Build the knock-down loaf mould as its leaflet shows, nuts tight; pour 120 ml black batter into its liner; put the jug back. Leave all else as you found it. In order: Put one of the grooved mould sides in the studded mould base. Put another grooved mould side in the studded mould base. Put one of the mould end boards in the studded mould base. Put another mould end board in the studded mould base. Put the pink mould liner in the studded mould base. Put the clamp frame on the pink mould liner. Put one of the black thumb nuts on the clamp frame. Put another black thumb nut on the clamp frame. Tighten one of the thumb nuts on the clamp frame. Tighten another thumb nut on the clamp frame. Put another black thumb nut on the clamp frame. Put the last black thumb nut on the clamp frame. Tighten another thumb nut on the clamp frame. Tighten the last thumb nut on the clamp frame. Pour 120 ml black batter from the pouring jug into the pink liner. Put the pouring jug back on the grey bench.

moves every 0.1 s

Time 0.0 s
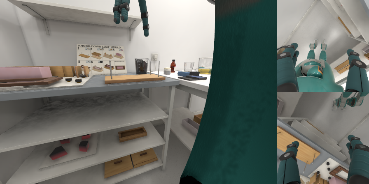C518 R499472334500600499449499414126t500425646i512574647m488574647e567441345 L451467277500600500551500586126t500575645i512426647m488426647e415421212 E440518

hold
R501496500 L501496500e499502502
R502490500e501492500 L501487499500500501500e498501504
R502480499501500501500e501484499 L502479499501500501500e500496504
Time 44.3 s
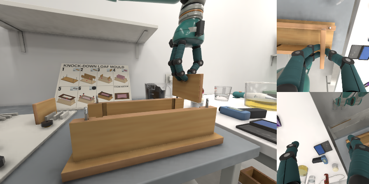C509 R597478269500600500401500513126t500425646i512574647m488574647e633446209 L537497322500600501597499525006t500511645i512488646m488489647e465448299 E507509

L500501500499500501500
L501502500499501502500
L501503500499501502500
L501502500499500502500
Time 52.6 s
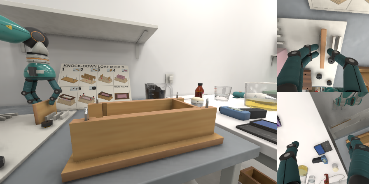C509 R597478269500600500401500513126t500425646i512574647m488574647e633446209 L407522342500600501597499525020t500519645i512481647m488482647e376458273 E507509

Lt500495500i500505500m500506500
Lt500495500i500505500m500506500
Lt500495500i500505500m500506500
Lt500500501i500505500m500501499
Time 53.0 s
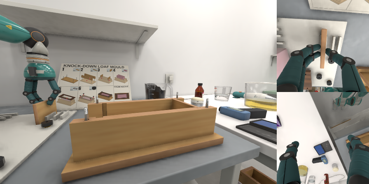C509 R597478269500600500401500513126t500425646i512574647m488574647e633446209 L407522342500600501597499525010t500514646i512487647m488488648e376458273 E507509

Lt500501500i500505500
Lt500490496i500506498m500509497
L500501500t500480490i500511494m500515494
Lt500474486i500516491m500520491
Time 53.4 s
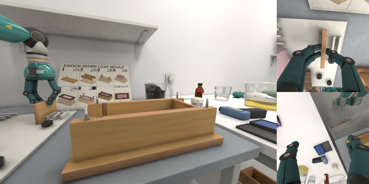C509 R597478269500600500401500513126t500425646i512574647m488574647e633446209 L407522342500600501597499525007t500513645i512489647m488489647e376458273 E507509

hold
hold
L500488500t500477488
L500474500
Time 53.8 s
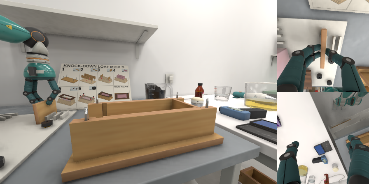C509 R597478269500600500401500513126t500425646i512574647m488574647e633446209 L407521342500600501597499525006t500512645i512489646m488489646e376458273 E507509

L500462501
L501458500
L501455500e504485501
L502455500e506486502
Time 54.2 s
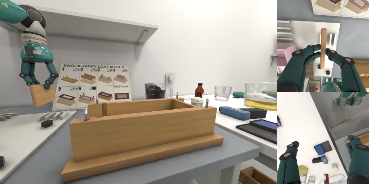C509 R597478269500600500401500513126t500425646i512574647m488574647e633446209 L407506342500600502597499525006t500512645i512489646m488489646e377453273 E507509

L510462496e507489503
L520473491e505491502
L533484484
L545492478
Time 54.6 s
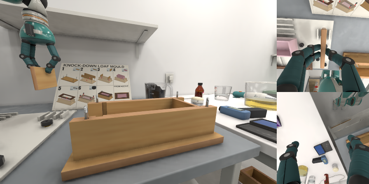C509 R597477269500600500401500513126t500425646i512574647m488574647e633446209 L416490338500600502597499525006t500512645i512489646m488489646e379448273 E507509

L552500474
L552500475
L552500475499500499500
L552500475e515495514
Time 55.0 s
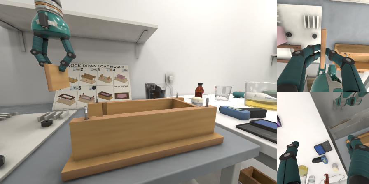C509 R597478269500600500401500513126t500425646i512574647m488574647e633446210 L435490328500600502597500525006t500512645i512489646m488489646e382447277 E507509

L552500475e520493516
L552500475e523493519
L553500474
L551499476
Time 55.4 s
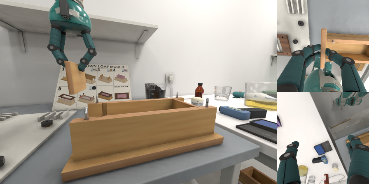C509 R597478269500600500401500513126t500425646i512574647m488574647e633446209 L460490315500600501597499525006t500512645i512489646m488489646e392445285 E507509

L547503477
L540506480
L525512487
L510517495
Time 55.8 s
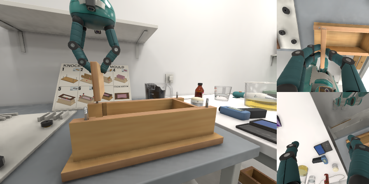C509 R597478269500600500401500513126t500425646i512574647m488574647e633446209 L477493307500600501597499525006t500512645i512489646m488489646e403444293 E507509

L502514499
L501507500i500516493m500520490e500500500
hold
L500500500
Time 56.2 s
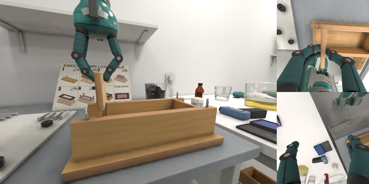C509 R597478269500600500401500513126t500425646i512574647m488574647e633446209 L478497307501600501597499525006t500512645i512489646m488489646e404445293 E507509

hold
hold
hold
hold
L500501500499501501500
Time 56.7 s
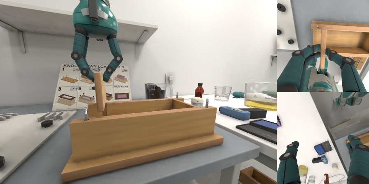C509 R597478269500600500401500513126t500425646i512574647m488574647e633446209 L478497307501600501597499525006t500512645i512489646m488489646e403446293 E507509

L500503500
L500504500498501501500
L500504500498501502500
L500503500
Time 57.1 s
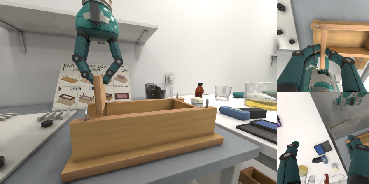C509 R597478269500600500401500513126t500425646i512574647m488574647e633446209 L478499307498600498597502523006t500512645i512489646m488489646e405446294 E507509

L500503501
L500506500
L500508500
hold
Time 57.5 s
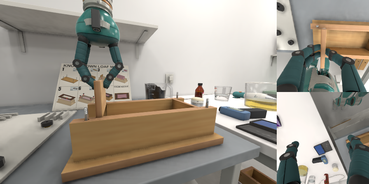C509 R597478269500600500401500513126t500425646i512574647m488574647e633446209 L478501307498600498597502523006t500512645i512489646m488489646e405448294 E507509

L500501500
hold
hold
L500510500
L500520500
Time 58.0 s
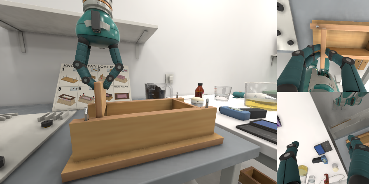C509 R597478269500600500401500513126t500425646i512574647m488574647e633446209 L478503307498600499597502523006t500512645i512489646m488489646e405448295 E507509

L500525500
L499524501
L500524500
L500522500
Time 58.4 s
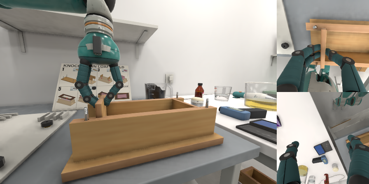C509 R597478269500600500401500513126t500425646i512574647m488574647e633446209 L477512307498600498597502523006t500512645i512489646m488489646e404454296 E507509

L500518500
L500512500
L500506500
Lt500478489m500521490
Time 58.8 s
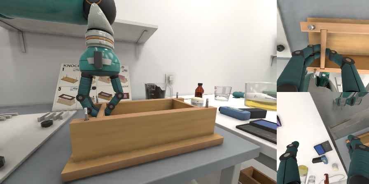C509 R597478269500600500401500513126t500425646i512574647m488574647e633446209 L478519307498600498597502523006t500512645i512489646m488489646e404457297 E507509

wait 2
Lt500488495i500508497m500511496
Lt500499500i500501500m500501500
Lt500501500i500499500m500499500
Lt500503500i500497500m500497500
Lt500503499i500496499m500497499
Lt500507500i500492500m500492500
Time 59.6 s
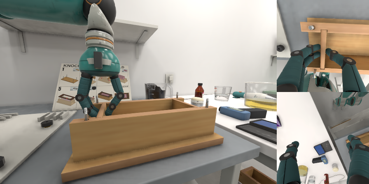C509 R597478269500600500401500513126t500425646i512574647m488574647e633446209 L478519307498600498597502523012t500516645i512486646m488486647e404457297 E507509

Li500494500
hold
Li500498500
Lt500501500
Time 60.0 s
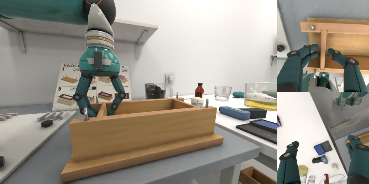C509 R597478269500600500401500513126t500425646i512574647m488574647e633446209 L478519307498600498597502523025t500522646i512480646m488480647e404457297 E507509

L500490500e499491498
L500471500
L495462500t500508500i500492500m500492500
L485467500t500517500i500483500m500483500
